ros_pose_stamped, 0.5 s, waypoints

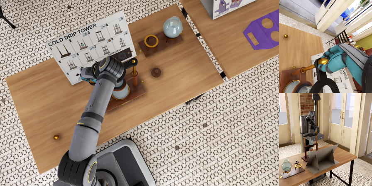R 455 -185 373, 0 0 -100, 72 70 0, 18, tips 13 24 104, 19 53 105, 3 55 105. Base. Camera 134 -228 1210, 21 -12 -97, -48 -88 0
pose: {position: {x: 0.4554, y: -0.1852, z: 0.3733}, orientation: {x: -0.390, y: -0.921, z: 0.002, w: 0.002}}
gripper: {position: 0.0175}
thumb: {thumb_x: 0.0130, thumb_y: 0.0241, thumb_z: 0.1041}
index: {index_x: 0.0191, index_y: 0.0532, index_z: 0.1051}
middle: {middle_x: 0.0034, middle_y: 0.0553, middle_z: 0.1053}
base: {forward: 0.0000, left: 0.0000, turn_left: 0.000}

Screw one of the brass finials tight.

pose: {position: {x: 0.4564, y: -0.1837, z: 0.3741}, orientation: {x: -0.777, y: -0.630, z: -0.001, w: 0.001}}
gripper: {position: 0.0025}
thumb: {thumb_x: 0.0150, thumb_y: 0.0488, thumb_z: 0.0942}
index: {index_x: 0.0172, index_y: 0.0359, index_z: 0.0990}
middle: {middle_x: 0.0038, middle_y: 0.0450, middle_z: 0.1015}
base: {forward: 0.0000, left: 0.0001, turn_left: 0.000}
